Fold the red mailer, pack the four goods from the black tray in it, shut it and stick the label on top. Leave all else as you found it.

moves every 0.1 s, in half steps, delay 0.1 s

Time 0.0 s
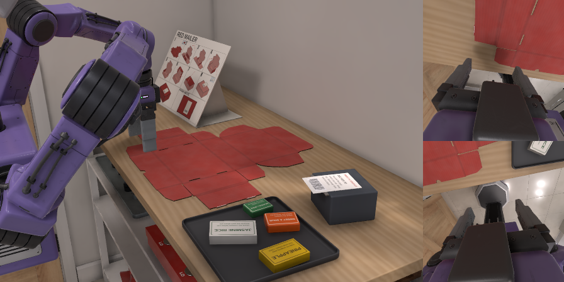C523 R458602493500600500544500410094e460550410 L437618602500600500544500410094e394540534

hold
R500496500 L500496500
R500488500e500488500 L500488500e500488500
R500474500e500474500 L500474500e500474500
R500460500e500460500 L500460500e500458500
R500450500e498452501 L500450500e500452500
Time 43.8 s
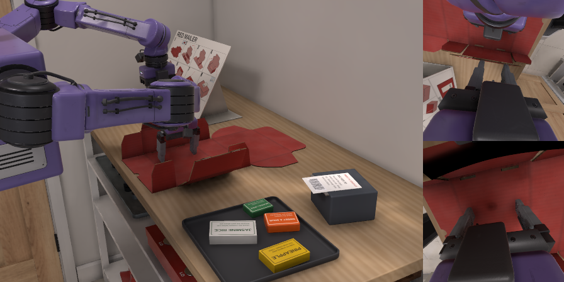C523 R470647573487597523588500548094e478575479 L457613586501600501412501452040e376542603

L402526453499500503525
L425560466
L455592480
L481612494
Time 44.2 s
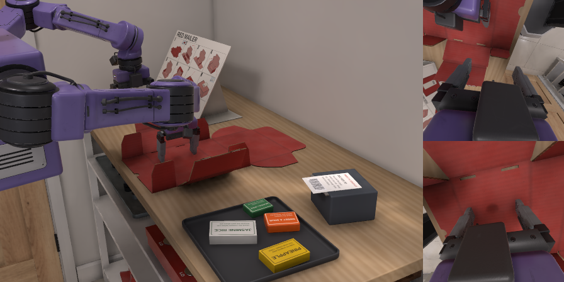C523 R470647573488597523588500548094e478575479 L439616578501600501412501452094e362544605

L496612499e517542507
L501596502e519544506
L503574503e518532502
L509544508
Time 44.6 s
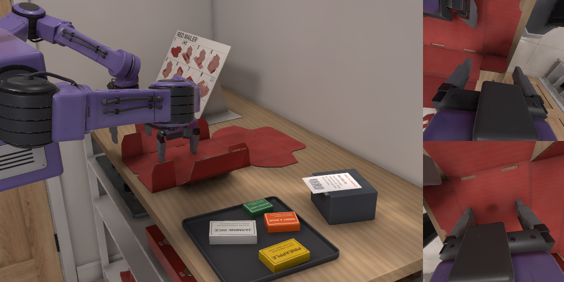C523 R470647573488597523588500548094e478575479 L437636576500600501412500452094e365551607

L514520510
L517500513
L517494511
L517490511
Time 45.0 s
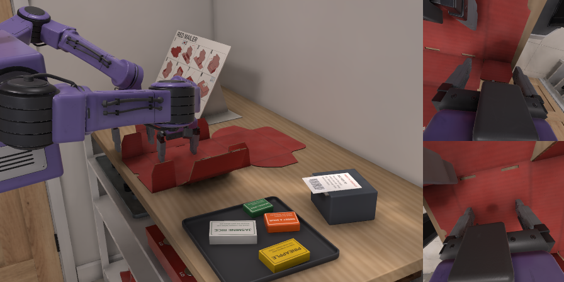C523 R470647573488597523588500548094e478575479 L438641577500600501412500452094e367553606

L518486509
L523480511
L527478512
L530476515
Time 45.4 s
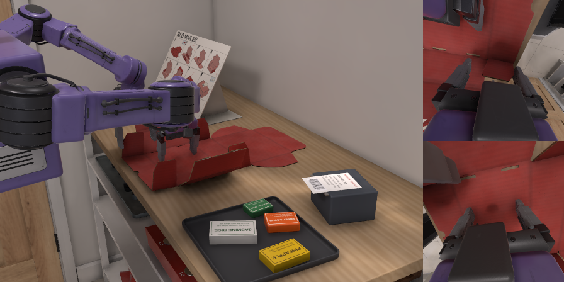C523 R470647573488597523588500548094e478576479 L440638578499600500412499452094e369551606

L536478517
L539482521
L540486524
L541490526e516504499
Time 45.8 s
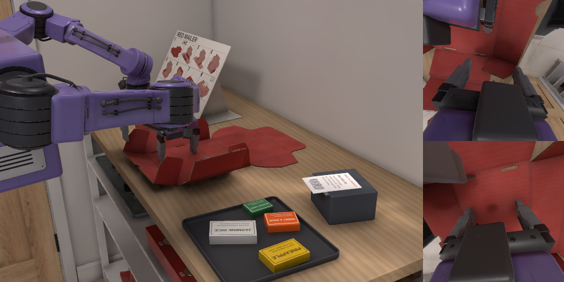C523 R470647573488597523588500548094e478576479 L445633579499600500412499452094e372549605

L541492528501500496496
L543498527
L543504527501500496489
L541508526
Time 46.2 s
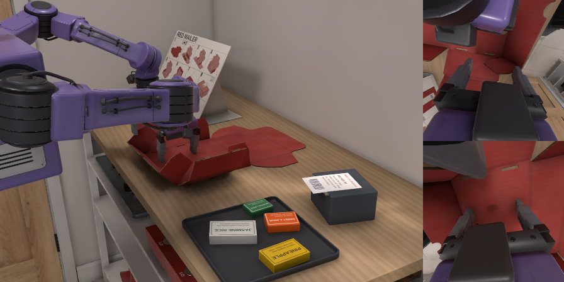C523 R470647573488597523588500548094e478575479 L451630583499600499412499452091e375549604

L536514524501500497489
L531518523
L528520520501500497496
L523520518
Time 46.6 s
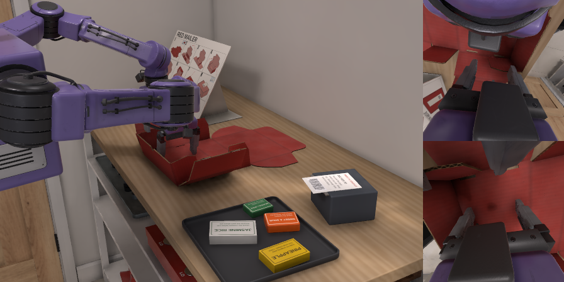C523 R470647573488597523588500548094e478575479 L457630586499600499412499452069e380549603

L519520512
L517518511
L514516510
hold
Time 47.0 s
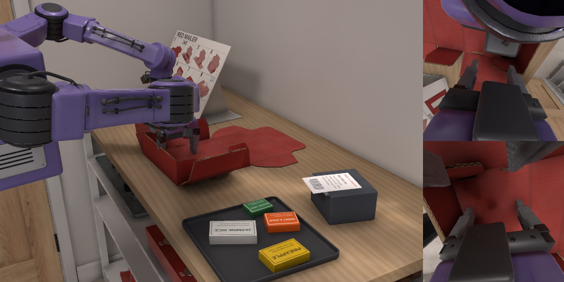C523 R470647573488597523588500548094e478575479 L460632588499600500412499452066e383550602

hold
hold
R501494491498500501496e513498487
R506462481496500499500e524480477
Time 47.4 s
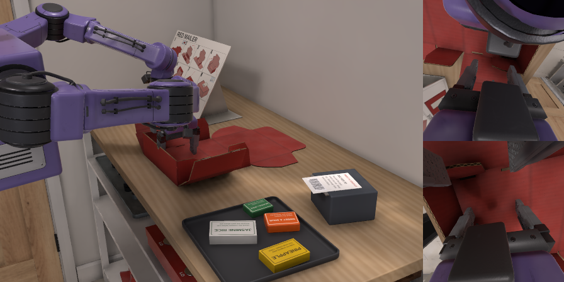C523 R470647573488597523588500548094e478575479 L461632588498600499412498452067e384551602

R513424470495500498494
R512400466495500498494 L504514505503500497500
R488402460497500499494
R462420456498500501494e531450460
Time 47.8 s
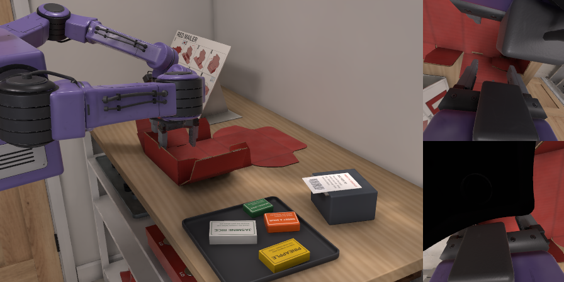C523 R471637568489597521588500548084e483569475 L461632589498600499412498452066e384551602

R430450456503500503494e526468464
R413482462504500505494e516486473
R423530480504500505494e504510494 Le496502501
R449570500501498502494e490534514
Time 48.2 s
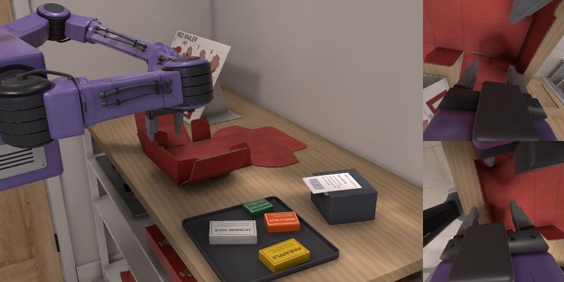C523 R460625560488597522588500547072e488561468 L461632589499600499412498452066e384551602

R475584515501498502494 Le497510503
R489570517500500500494 L503514503
R496542512500500500494
R499518504500500500494
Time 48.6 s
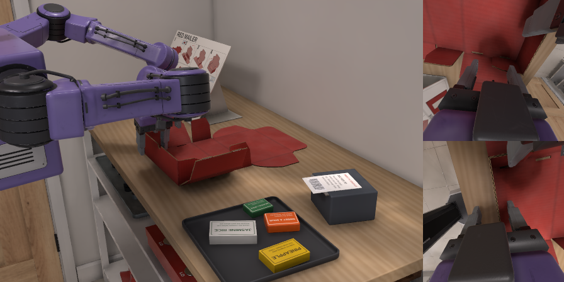C523 R453638561487596523588500548060e486568470 L461632589499600499412498452066e384551602

R503504503500500500494
R503502501500500500494
R503502501500500500494
R501502502500500500494
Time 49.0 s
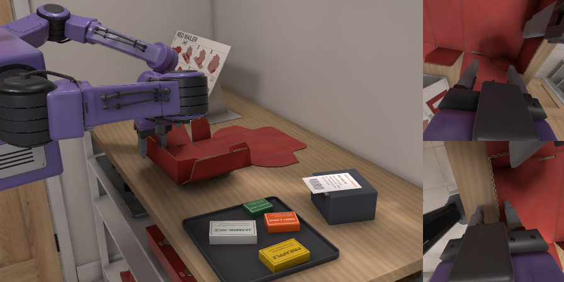C523 R453640561488597523588500548048e486569471 L461632589499600500412499452066e384551602

R503502501500500500494
R503502503500500500494
R503502503499500503494
R503502503499500503494
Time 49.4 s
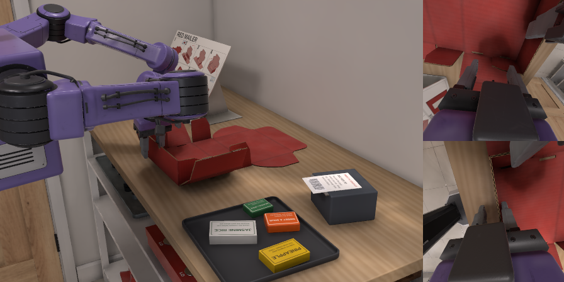C523 R453640561488597523588500548036e486569471 L461632589499600499412499452066e384551602

R501502502500500500494
R501502502500500500494
R501502502500500500494
R500502500500500500494
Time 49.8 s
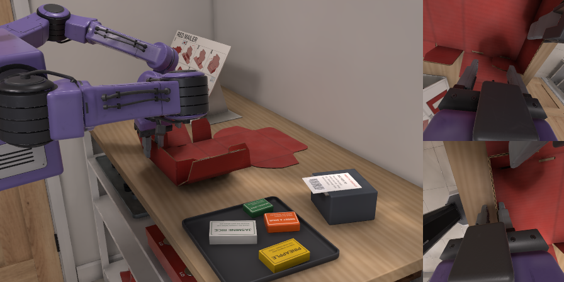C523 R453640561487596523588500548024e486569471 L462632589499600499412499452066e384551602

R500502500500500500494
R500502500500500500494
R501500502500500500494
R501500502500500500496
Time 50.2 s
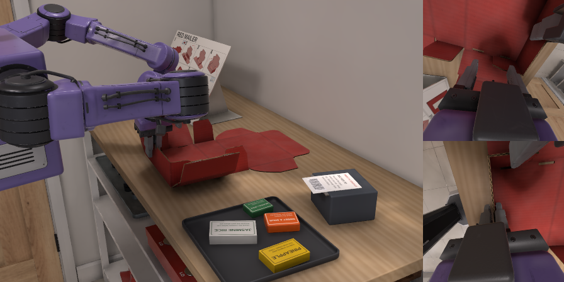C523 R453640561487596523588500548013e486568471 L462632589499600499412499452066e384551602

R501502502500500500497
hold
R501502502500498500497
hold
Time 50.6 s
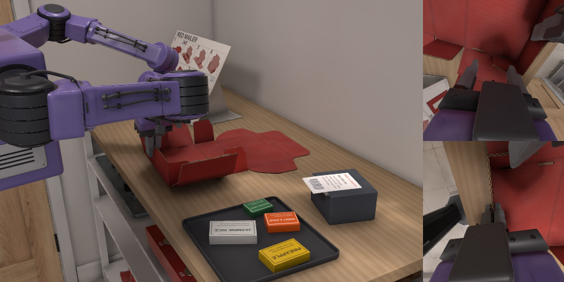C523 R453640561487596523588500547009e486568471 L462632589499600499412499452066e384551602

hold
R498504501 L501488504501500497507
R498506501 L507464508501500497515
R498508501 L531456523
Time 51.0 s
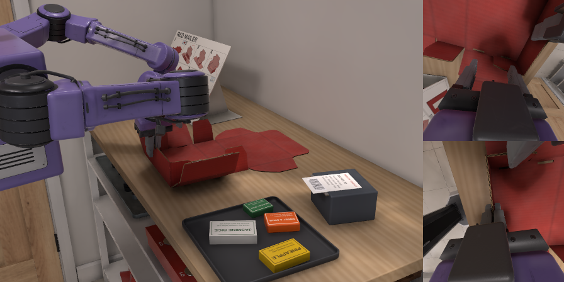C523 R453640562487596523589500547008e486568471 L462632589499600499412498452073e384551602

L557464537501500497507
R503506501498498501497 L578486549e561514475
R503506501498498501504 L588500552500500500506e573526466
L588516552e581540459
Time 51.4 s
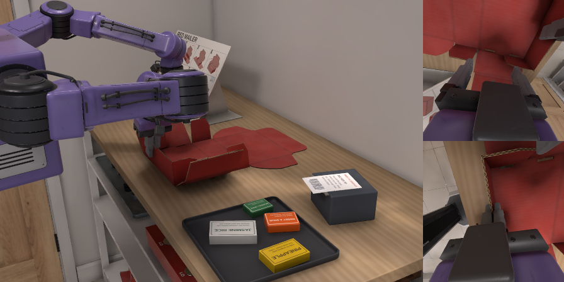C523 R453640561488596524588500547007e486568471 L470625594500600500412500452088e389549599

L578528547
L552552533
L527570516
L508572506
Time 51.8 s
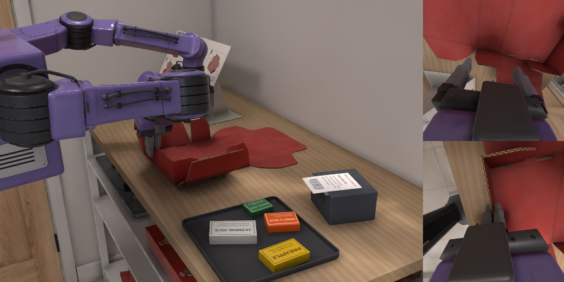C523 R453640562488596523588500547007e486568471 L484629602499600499412499452094e403557592

L501560502
L495536498
L487516494
L485500493
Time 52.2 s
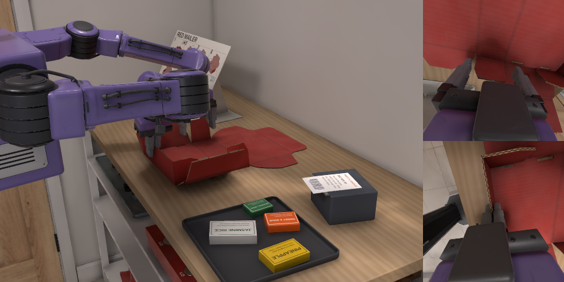C523 R453640562488596523588500547007e486568471 L485641603500600500412500452094e405562590

L485492493
L487488492
L486484490
L485480488
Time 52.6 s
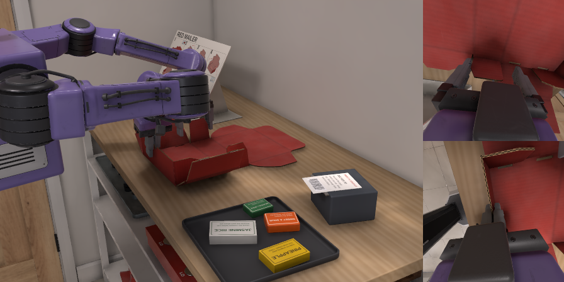C523 R453640561487596523588500548007e486568471 L482640602500600500412500452094e402560592

L482478485e479486513
L477476482e476488517
L473478482e474486517
L470480481
